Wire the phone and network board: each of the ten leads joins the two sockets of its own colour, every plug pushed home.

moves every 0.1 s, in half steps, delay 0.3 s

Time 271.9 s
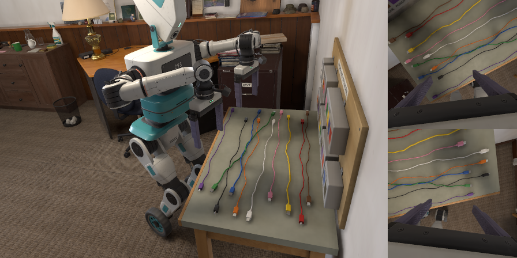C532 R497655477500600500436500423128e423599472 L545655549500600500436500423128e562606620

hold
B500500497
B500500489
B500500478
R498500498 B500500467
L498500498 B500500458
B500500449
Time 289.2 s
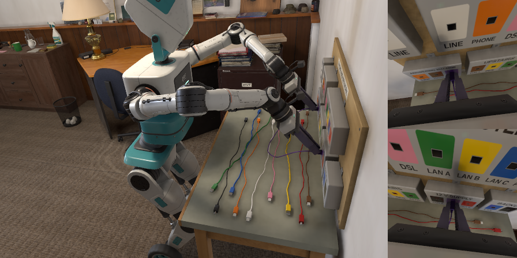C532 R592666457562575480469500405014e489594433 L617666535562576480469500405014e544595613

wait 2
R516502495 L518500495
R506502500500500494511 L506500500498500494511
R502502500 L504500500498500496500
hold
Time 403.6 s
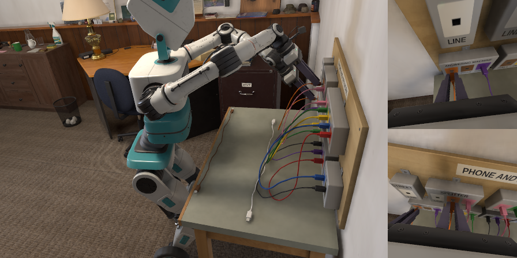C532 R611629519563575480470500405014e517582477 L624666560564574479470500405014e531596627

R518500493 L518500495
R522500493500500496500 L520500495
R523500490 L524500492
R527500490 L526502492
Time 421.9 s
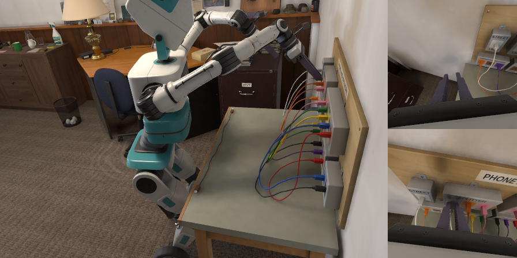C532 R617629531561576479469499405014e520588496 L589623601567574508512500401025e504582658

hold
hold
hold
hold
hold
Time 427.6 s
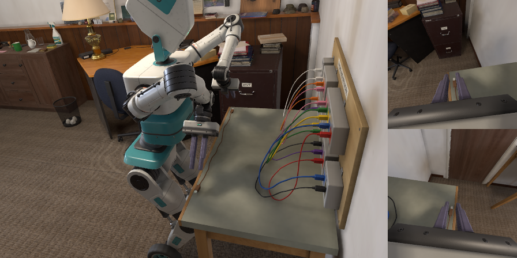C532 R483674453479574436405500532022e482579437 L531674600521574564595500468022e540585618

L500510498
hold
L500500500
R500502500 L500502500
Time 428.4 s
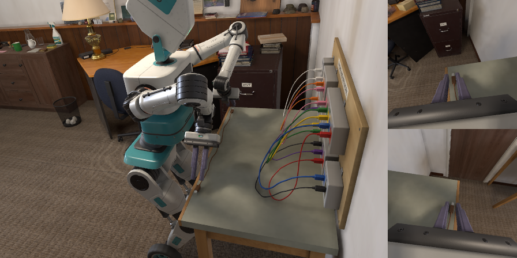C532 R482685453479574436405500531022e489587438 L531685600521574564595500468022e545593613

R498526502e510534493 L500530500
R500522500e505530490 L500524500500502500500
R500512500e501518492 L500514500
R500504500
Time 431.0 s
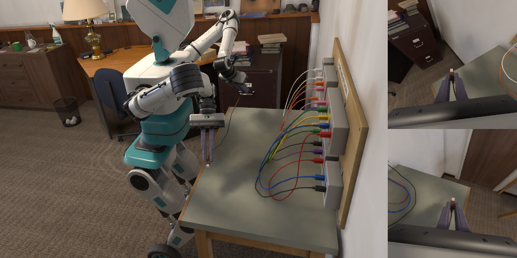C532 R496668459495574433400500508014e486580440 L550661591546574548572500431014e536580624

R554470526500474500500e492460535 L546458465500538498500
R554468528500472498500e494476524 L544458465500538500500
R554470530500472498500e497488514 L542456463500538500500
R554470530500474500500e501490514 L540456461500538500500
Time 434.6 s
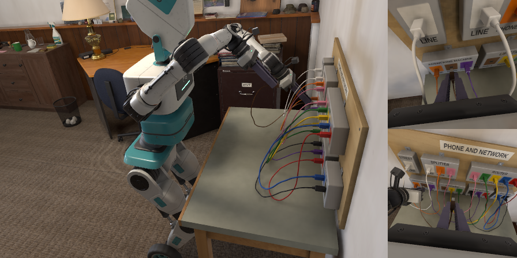C532 R567623513564574479469500405014e490569460 L617666549564574480470500405014e542598628

L504500498
L508500497
L510500495
L510500497
L510500497
L510500497
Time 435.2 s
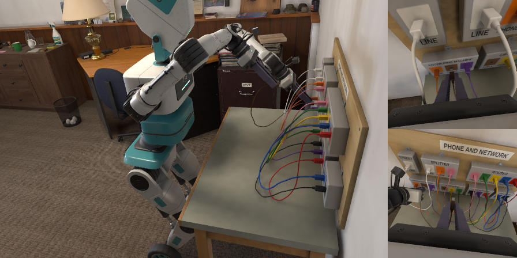C532 R567623513564574479469500405014e490569460 L617666548564574480470500405014e542598627

L510498497
L512498497
L512498495
L514498495
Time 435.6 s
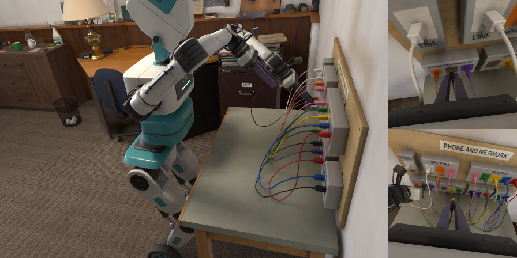C532 R567623513564574479469500405014e490569460 L619666548564574480470500405014e543598626

L518500495
L518500495498502498500
L518498495
L522498495
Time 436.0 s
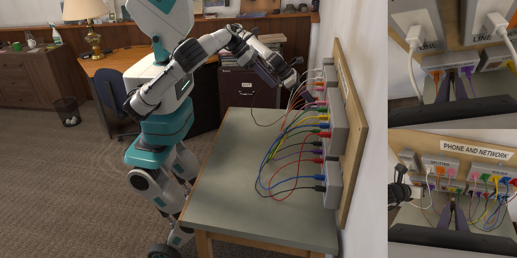C532 R567623513564574479469500405014e490569460 L621666547563575480470500405014e543598625

L526498492
L530498492
hold
hold
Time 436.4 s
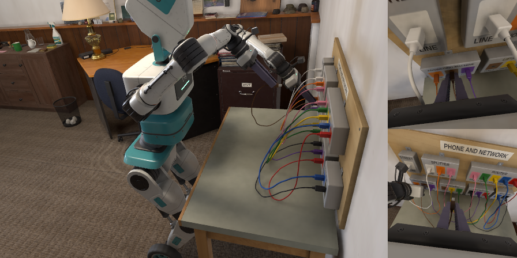C532 R566623513564574479469500405014e490569460 L621666547562576480469500405014e543598624

hold
L516498495
L506498500498500494511
L502498500
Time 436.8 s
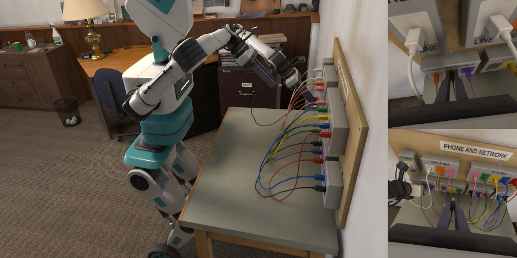C532 R566623513564574479469500405014e490569460 L621666547561576480469500405014e544598624

hold
L504498498
L498498500500500498500
R500500502 L476482508
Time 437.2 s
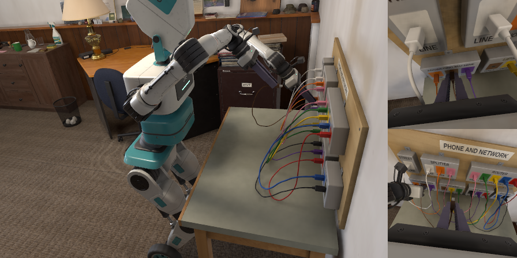C532 R567624513564574479469500405014e490569460 L622666547563575479469500405023e543598625

R502500506 L455462515
R510500529 L439448520e472468538
R523500551 L433444522
R547496545 L429442523
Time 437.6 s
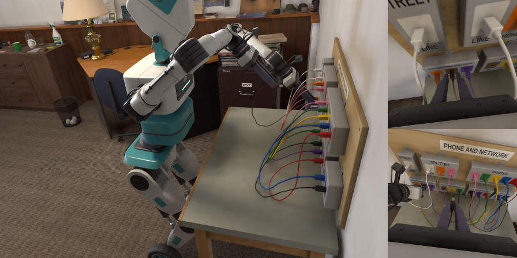C532 R567624513564574479469500405014e490569460 L618663548564574479469500405025e543598626

R570492523 L427440523
R582490497502498498500 L429442523
R585490480502498498500 L432444529500496502500
R580506475 L439450544500488502500
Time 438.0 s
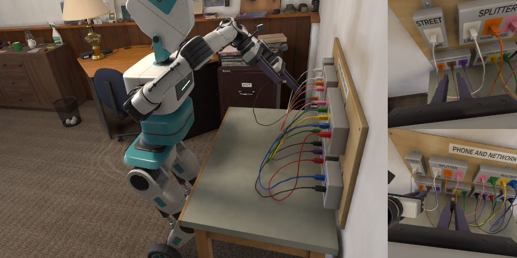C532 R575623522563575478469499405014e495571469 L603650553564574479469500405025e536591636

R571530477 L450460561500478502500e464484532
R545558485 L468476568500470502500
R520578493 L483490571502466502500
R508588495 L491496571502466502500
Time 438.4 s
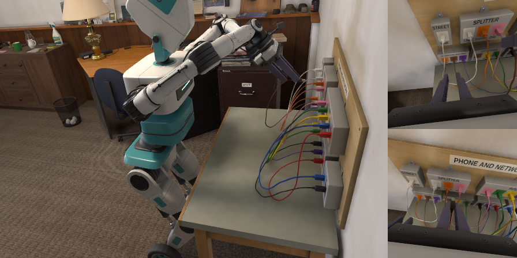C532 R592624518563575479469500405014e500577475 L589638561565574483475499403025e528588645

R506590498 L493500569500468500500
R508588499e514530501 L494502557500472500500
R512582501 L495502540502478500500
R518576501 L495500520
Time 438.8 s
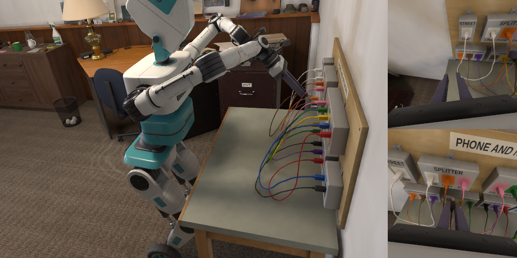C532 R597641516564574479469500405014e504584474 L585636577567574499499499400025e523587650

R522570501 L498500506
R528556498
R532538496
R522520497
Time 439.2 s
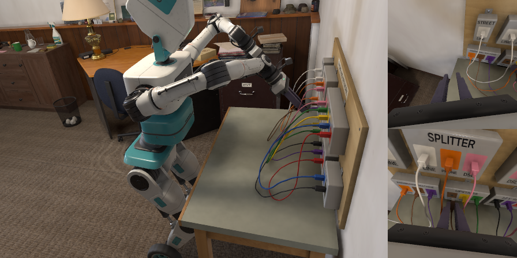C532 R601659517564574479469500405014e508592475 L584636584567574508512500401025e522588652

hold
hold
hold
hold
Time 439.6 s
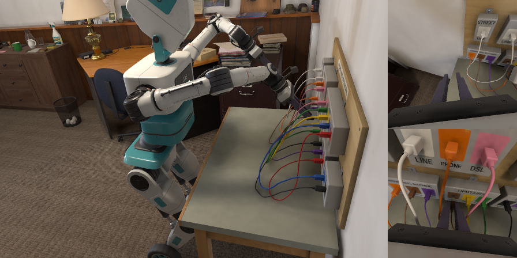C532 R606666516564574480469500405014e511599478 L584636584567574508512500401025e521588652

hold
hold
hold
hold
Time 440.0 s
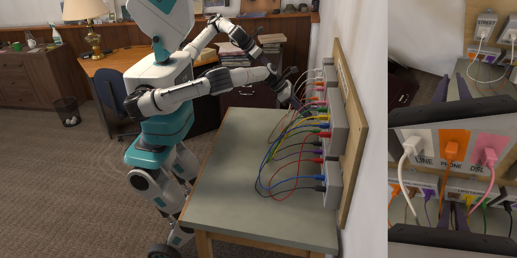C532 R606666516564574480469500405014e511599478 L584636584567574508512500401025e521588652

hold
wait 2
R502500500
R506500498
R510502497
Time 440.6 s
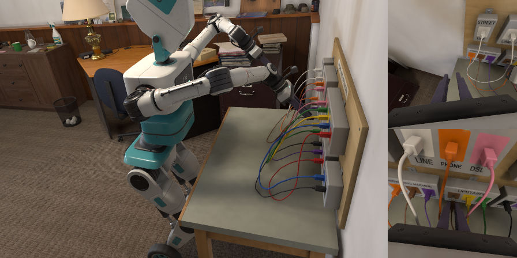C532 R606666516564574480469500405014e511599478 L584636584567574508512500401025e522588652

R510502497
R510500497
R510498497
R510500497
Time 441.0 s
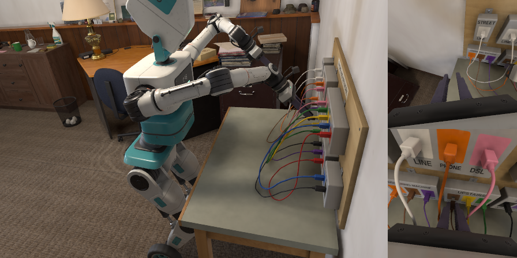C532 R607666515564574480469500405014e511600479 L584636584567574508512500401025e522588652

R510498497
R512500495
R516500495
R518500495
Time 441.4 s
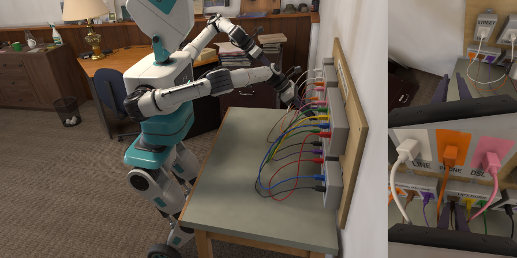C532 R609666515563575480469500405014e511601480 L584636584567574508512500401025e521588652

R520500493
R522500493
R525500490
R525500490
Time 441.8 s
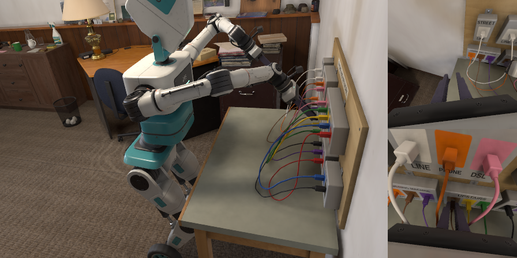C532 R610666515562575479469500405014e511602481 L584636584567574508512500401025e521588652

R527500490
R529500490 L504502500
hold
hold
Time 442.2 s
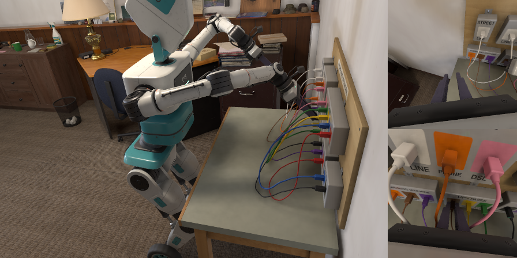C532 R611666514562576479469500405014e512603482 L583636584567574508512500401025e521588652

R516500495
R504500498500500494511
R502500500
hold
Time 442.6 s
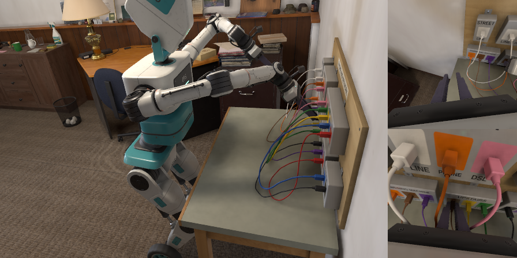C532 R611666514562576479469499405014e512603482 L583636584567574508512500401025e521588652

hold
hold
hold
R496496500
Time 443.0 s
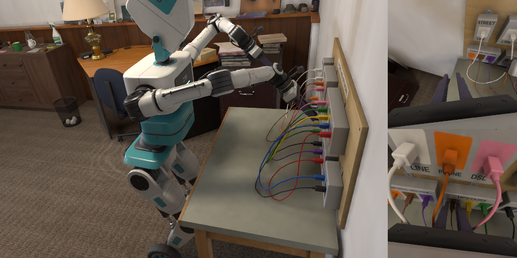C532 R611666514563575479469500405025e512602481 L584636584567574508512500401025e522588652

R476480508
R455462515
R439448518
R431442521
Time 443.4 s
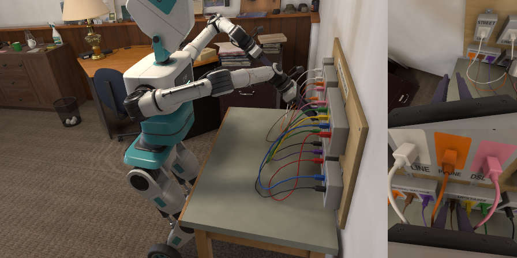C532 R610665514563574479469500405025e511602481 L584636584567574508512500401025e521588652

R427440523
R425440523
R427440523
R427440521500502502540
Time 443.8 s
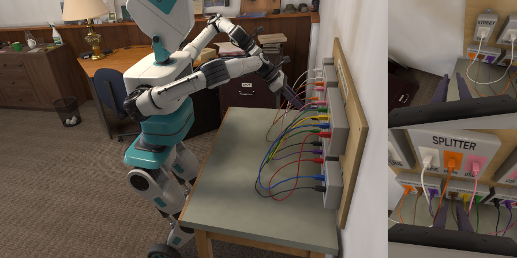C532 R596654519564574480469500405025e508591476 L584636584567574508512500401025e521588652

R425440515500506502540
R424438507500512502540
R424440495500518502540
R423444489500522502520
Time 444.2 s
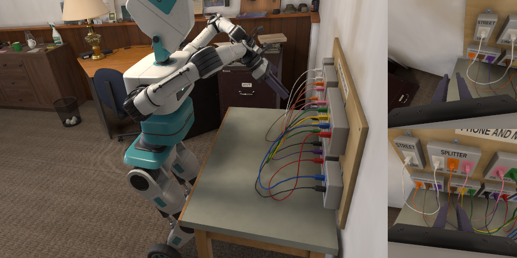C532 R580640524564574479468500405025e502580473 L584636584567574508512500401025e521588652

R435452486500522500500
R449464489500518500500
R474482494500512502500
R492496497
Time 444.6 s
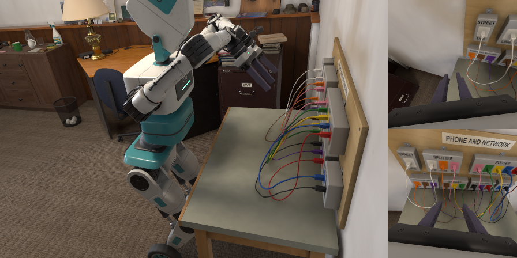C532 R563627523561574471456501410068e495570473 L584636584567574508512500401025e521588652

hold
R500500500
hold
hold
